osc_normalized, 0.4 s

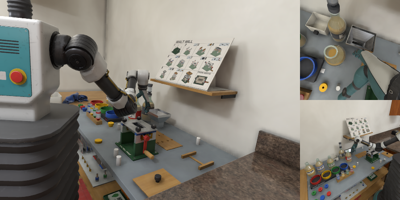R 538 -402 154, 8 55 -83, 34 -80 -50, 96, tips 15 -28 114, 21 122 114, 4 122 116, -13 121 112, -28 116 94. Base. Camera -671 -370 471, 97 -10 -22, -8 -99 8

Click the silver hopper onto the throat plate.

[0.188, -0.447, 0.074, -0.743, -0.057, 0.149, -0.99, -0.003, 0.008, 0.004, 0.000, -0.009, 0.004, 0.000, -0.007, 0.002, 0.000, 0.000, 0.000, 0.000, 0.000, 0.000, 0.000, 0.000, 0.000]
